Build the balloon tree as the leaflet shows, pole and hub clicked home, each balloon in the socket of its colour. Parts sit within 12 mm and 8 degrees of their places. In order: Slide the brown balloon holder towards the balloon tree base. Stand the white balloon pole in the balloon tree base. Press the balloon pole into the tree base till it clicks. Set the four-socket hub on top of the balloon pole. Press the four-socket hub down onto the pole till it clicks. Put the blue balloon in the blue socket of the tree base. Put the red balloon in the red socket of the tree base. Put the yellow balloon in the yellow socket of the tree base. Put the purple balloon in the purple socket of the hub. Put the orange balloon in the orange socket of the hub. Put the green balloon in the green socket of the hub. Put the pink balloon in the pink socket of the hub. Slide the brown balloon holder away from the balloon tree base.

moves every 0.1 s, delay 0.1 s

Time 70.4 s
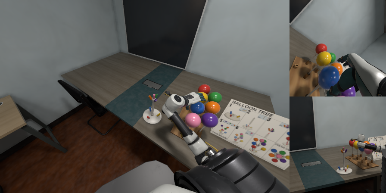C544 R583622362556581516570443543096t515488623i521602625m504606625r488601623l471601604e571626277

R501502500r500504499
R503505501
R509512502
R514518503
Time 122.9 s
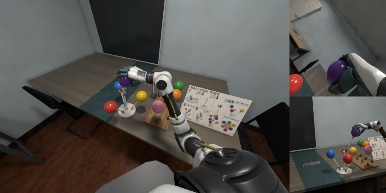C544 R472581366432562540431428494080t515501624i521595625m504597625r488595621l472592608e551621300

R500499498502500499500
R500499497504501498500
R500499497505502498500i500500501
R500499498505502498500
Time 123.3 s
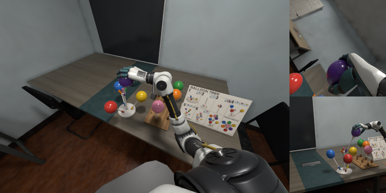C544 R472581366434562542430429492081t515501624i521595625m504597625r488595621l472592608e551621300

hold
R499500499i500499500
hold
hold
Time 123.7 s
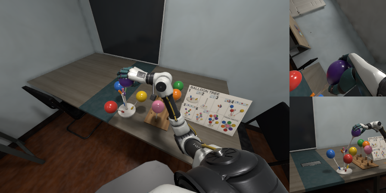C544 R472582366435561545429431491081t515501624i521596626m504597625r488595621l472592608e550622299

hold
R498502499500500501500
R498506500
R497507502
R496504503
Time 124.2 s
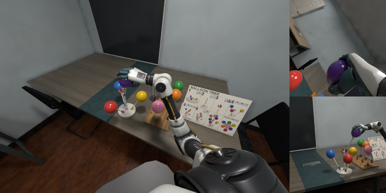C544 R472583367434560545429430491081t515501624i521596626m504597625r488595621l472592608e550623298

R495502503
R496503503500500500500
R497505502
R498506501
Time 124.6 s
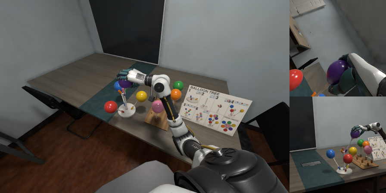C544 R470585368434560545429430491081t515501624i521596626m504597625r488595621l472592608e548623297

R499505501
R499503500
R499501499
hold
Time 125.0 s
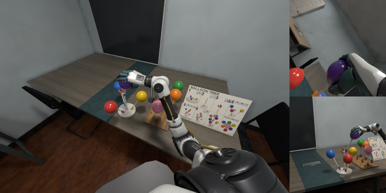C544 R470588369434560545429430491081t515501624i521596626m504597625r488595621l472592608e548624297

hold
hold
R498501500
R497504502
R497506502
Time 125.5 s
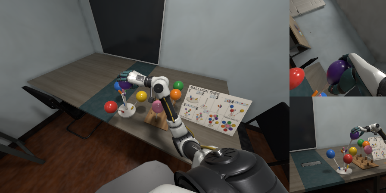C544 R470589369434560545429430491081t515501624i521596626m504597625r488595621l472592608e548624296

R498505502t499502500
R499503501t500501500m500499500
R499500499t500499500i500501500m500501500r500501500l500501500
Rt500497500i500504500m500504500r500504500l500503499
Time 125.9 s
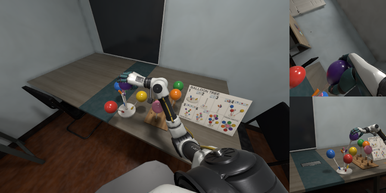C544 R469591371434560545429430491081t515500624i521596626m504597625r488595621l472592608e547624296

Rt500495500i500505500m500506500r500506500l500505498
Rt500490500i500507499m500506500r500507500l500511495
Rt500493500i500503500m500503500r500505500l500508496
Rl500504498
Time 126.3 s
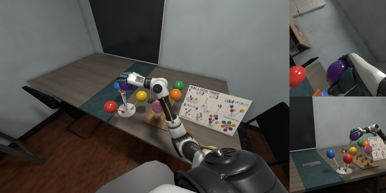C544 R469591371434560545429430491094t515494624i521602625m504602625r487601622l472599605e547624296

Rt500497499i500501499m500503500r500504500l500503498
R503495497i500503499l500502499
R507492494i500504499
R513486490
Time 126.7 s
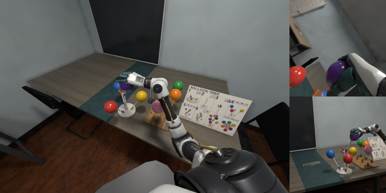C544 R470591370434560545429430491096t515488623i521603625m504606625r487606622l472603603e548624296

R517483488
R522479492500500499500t500501500i500501500
R525478500500500498500
R531478513499500497500
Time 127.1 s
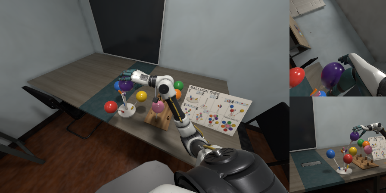C544 R477585367435561545429430491096t515487623i521605624m504606625r487607622l472604602e560620297

R535479525499500496500
R538482532499500495500
R538487532498500494500
R540497529497501494500
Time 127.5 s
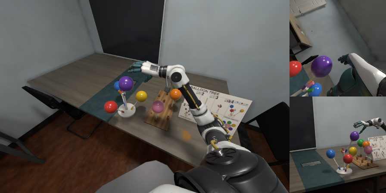C544 R491577376438565544425434492096t515488623i521606624m504606625r487607622l472604602e578604305

R542506525497502494500
R543513523497502496500
R543517524497502497500
R543519525497503498500
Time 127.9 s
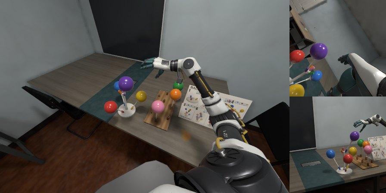C544 R509579388444571542420439496096t515488623i521606624m504606625r487607622l472604602e588593306

R542518525497503499500
R543519525497503499500
R543520523497502499500
R544522521496503499500
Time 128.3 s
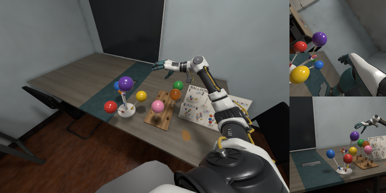C544 R527588398446574541420441502096t515488623i521606624m504606625r487607622l472604602e590588307

R544523518496503500500
R544525513496504500500
R544527506495504500500
R543530497495504499500
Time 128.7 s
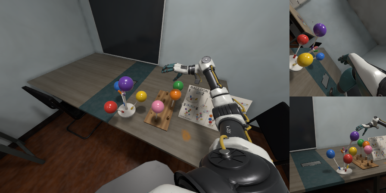C544 R546598406448576539420441508096t515488623i521606624m504606625r487607622l472604602e588586310

R541532488495505499500
R536532478494505500500
R531531472494505500500
R523528471495504500500
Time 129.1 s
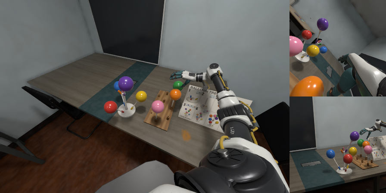C544 R563612403450579536421442518096t515488623i521606624m504606625r487607622l472604602e593585306

R515524474497503500500
R506518482498502501500
R500514490
R497510496499500500500
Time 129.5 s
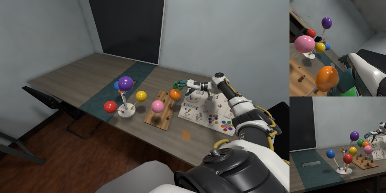C544 R570623394451580535422442525096t515488623i521606624m504606625r487607622l472604602e601582297

R496506499
hold
hold
hold
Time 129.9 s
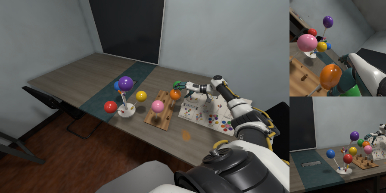C544 R569626393451581534422442525096t515488623i521606624m504606625r487607622l472604602e601584297

hold
hold
R498498499
hold
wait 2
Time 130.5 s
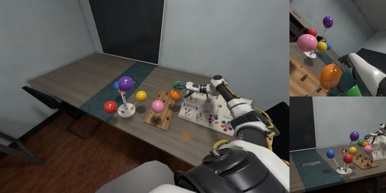C544 R569626393451581534422442525096t515488623i521606624m504606625r487607622l472604602e600584297

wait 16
R497502500
R495507502
R491513504
R488517506
R486519506
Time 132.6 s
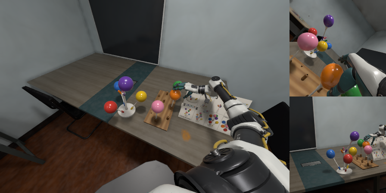C544 R568630394451581534422442525096t515488623i521606624m504606625r487607622l472604602e598587298

R488517506t500510502i500492501m500494500r500494500l500496502
R491512504t500511502m500488500r500488500l500491505
R493507502i500493500
R496503500i500496500m499500500r500495500l500498501
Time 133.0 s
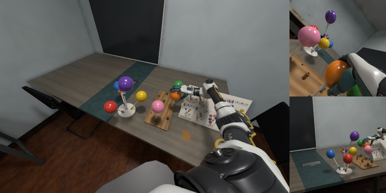C544 R563637397451580534422442525089t515496624i521599625m504600625r487600622l472600605e591593302

R498501499t500504501i500498501m500501500r500498500l501498501
R499499499t500509501i500496501m500499500
Rt501512501i500494501m500497500
Ri500493501r500498500
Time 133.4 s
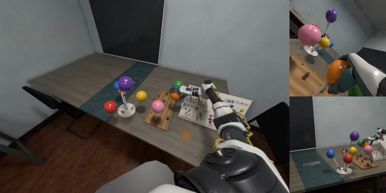C544 R562638398451581534422442525086t515498625i521598625m504599625r487595621l472596607e590594303

Rt500511501i500492501m500496500l500498501
R499497499t500510501i500494501m500497500r500498500
R499492499t500508501i500495501r500498500
R499485498t500507501i500497501m500499501
R499477498t500506500m500499500r500498500
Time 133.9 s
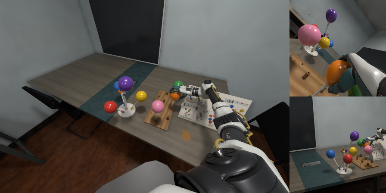C544 R562638398452581534422443525082t515499625i521595625m504597625r487594621l473593608e590593303

R498470498t500505500i500498500
R497465499500500500500
R494462501m500501500
R486459506499499499500t500504501
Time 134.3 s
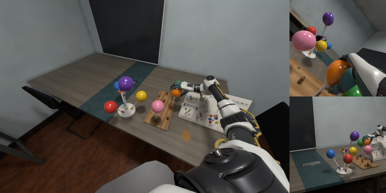C544 R562627398452581534422443525082t515499624i521595625m504597625r487593621l473593608e595589300

R476455511498498498500i500499501
R466455514498497497500m500499500
R461458515498497497500t499505500i500497500m500498500l500499500
R456461514498497496500
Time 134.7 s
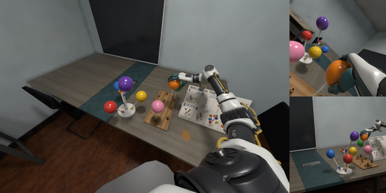C544 R554610402453583531420445525083t515499625i521596626m504597625r487593621l473593608e593587305

R453464511498497496500
R451469507498497496500
R449472505499498496500t500504501i500499501
R447475502499498495500
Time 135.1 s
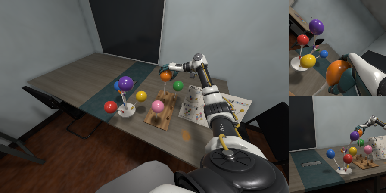C544 R535596407456586526416451523081t514499624i521594625m504597625r487593621l473592608e578589315

R446476501499498495500t501503500i499499500
R445476500499498495500t501504500
R446475501500498495500
R448472502500498494500t500505501
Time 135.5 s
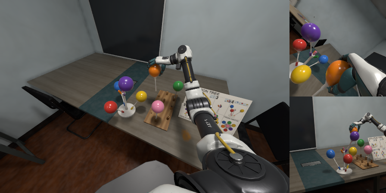C544 R514587408462590523412457521082t515499624i521595625m504596625r487593621l473592608e559589324

R450470504500499493500t499503501
R449468504501499493500
R449471502502499493500t499504500
R447476499502500493500i501498501
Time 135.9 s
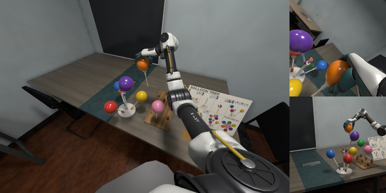C544 R493576410470593522408465519082t515499625i520595625m504596625r487593621l473592608e536581330

R445482496502500493500
R443488492502500493500
R443493488503500494500
R443499485503500495500
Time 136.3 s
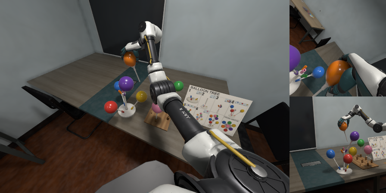C544 R471569409479595524405474518082t514499624i521595626m504596625r487593621l473592608e516570330

R444502485502500495500
R445505484502501495500
R444507482502501495500
R445509481502500495500
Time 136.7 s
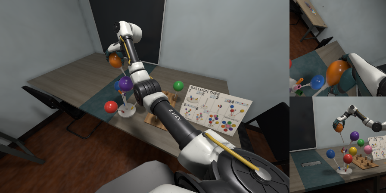C544 R449570404486595526403481518082t514499624i521595626m504596625r487592621l473592608e500566324

R447509482502500495500
R455510484502500496500t501505501i499498500
R465511486
R481511490501500499500
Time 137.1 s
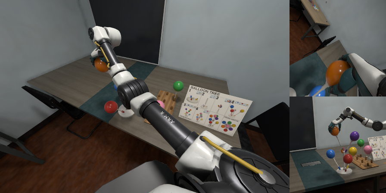C544 R428575397493596529402488518081t514499624i521595626m504596625r487592621l473592608e488561317

R494512494
R501509497
R503505499
R502501499
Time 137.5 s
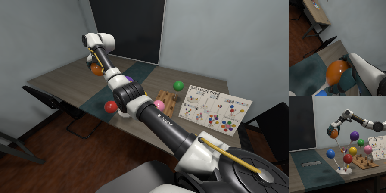C544 R423580395494595529402488518081t515500625i521595625m504596625r487592621l473592608e485564314

R501500498
hold
hold
hold
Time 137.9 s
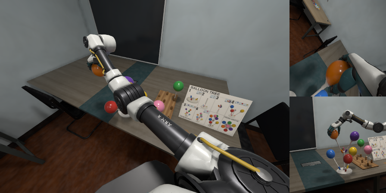C544 R424581395494595529402488518081t515500625i521595625m504596625r487592621l473592608e485565314

R502500496500500499500
R505502495500500498500t499504500r500498500
R505504495
R504504496500500499500
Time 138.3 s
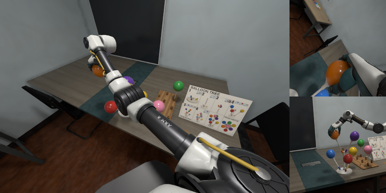C544 R425582394495596529402490518081t515500625i521595625m504596625r487592621l473592608e485566314

R503505498
R502506499
R501505501
R501505501
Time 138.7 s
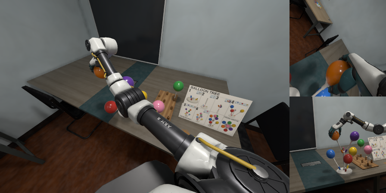C544 R426584394496596529402490518081t515500624i521594625m504596625r487592621l473592608e486569314

R503505499
R504506497
R504504497
R503502497
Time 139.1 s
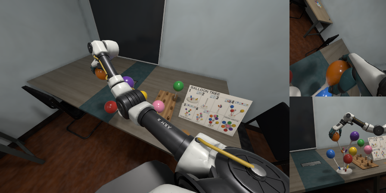C544 R427587395496596529402490518081t515500624i521594625m504596625r487592621l473592608e486572314

hold
hold
R499498499500500499500
hold
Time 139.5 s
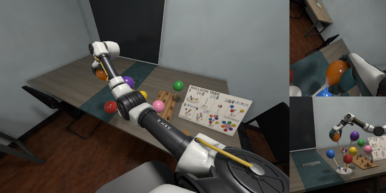C544 R428588394496596529402490518081t515500624i521594625m504596625r487592621l473592608e487573313

hold
hold
R501501498
R503504498
R504506498
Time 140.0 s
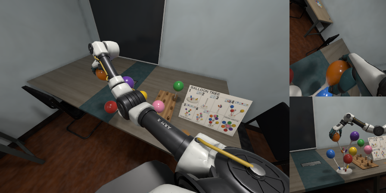C544 R428588395496596529402491518081t515500624i520594625m504596625r487592621l473592608e487573313

R503504498t499503500i501499500
R501502498t500501500i500499500r500499500
Rt500499500i500501500m500501500r500501500l500501500
Rt500497500i500504500m500504500r500504500l500503499
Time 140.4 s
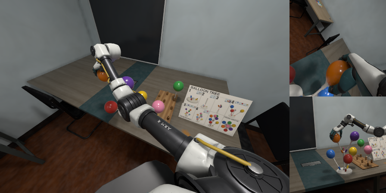C544 R429591394496596529402491518081t514500624i521594625m504596625r487592621l473592608e487575313

Rt500495500i500506500m500506500r500506500l500505498
Rt500492500i500507500m500505500r500510500l500511495
Rm500503500l500508496
Rt501497500
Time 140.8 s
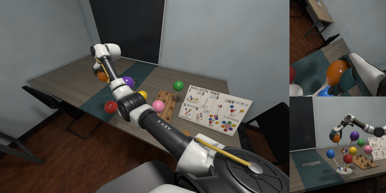C544 R429591394496596529402491518093t514493624i521602625m504602625r487599621l472599605e487575313

R500498498t501497499i500502499m500504500r500505500l500503499
R500494497i500502499
R501488495i500503499
R500479492i500501500
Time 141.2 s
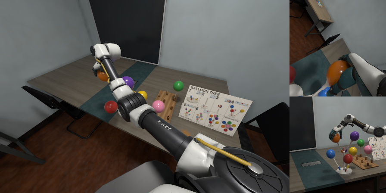C544 R430590394497596529402491518096t515488623i521605624m504605625r487607621l472604602e487575313

R501473491
R506467494500502502500
R513464500500505503500
R524466509500509505500
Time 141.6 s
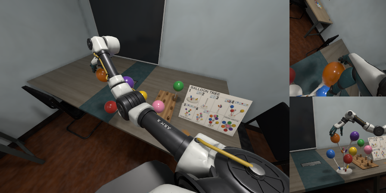C544 R431580392496596529402490519096t515488623i521606624m504606625r487607621l473603603e486573313

R534469517500513507500
R542476521500515508500
R545483521500516508500
R548494519500517508500
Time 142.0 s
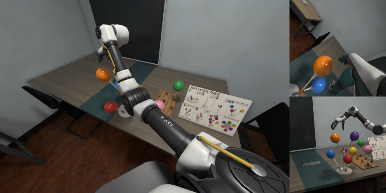C544 R443568399492595530408481535096t515488623i521606624m504606625r487607621l473603603e492572318

R549503515500516508500
R551511511500516508500
R551515508501516507500
R549520506501516505500
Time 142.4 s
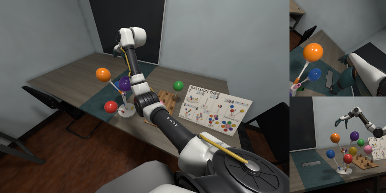C544 R464569406488594532422471555096t515488623i521606624m504606625r487607621l473604603e503582321

R548522505501516505500
R549523504502516504500
R548521504502516504500
R548521504502517504500
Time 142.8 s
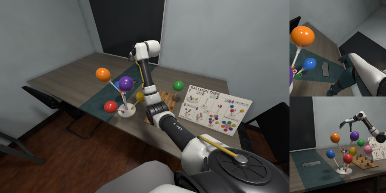C544 R484578409488592537439464570096t515488623i521606624m504606625r487607621l473604603e516597320

R549521504502518503500
R549521504502518503500
R548519504502518503500
R548519504502518503500
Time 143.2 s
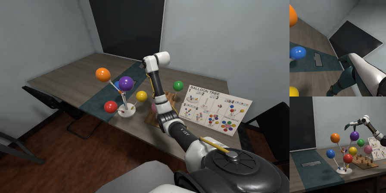C544 R505588412493591542460459582096t515488623i521606624m504606625r487607621l473604603e530607315

R548519504502519502500
R549520504503519502500
R549520503503519502500
R549521503502518502500
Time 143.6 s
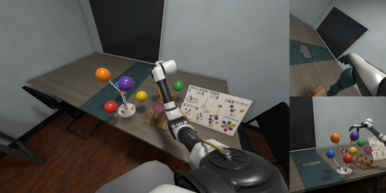C544 R525596414501589545485455588096t515488623i521606624m504606625r487607621l473604603e544613310

R548521502502518502500
R548522502502518502500
R547523503502518502500
R546524504502517501500
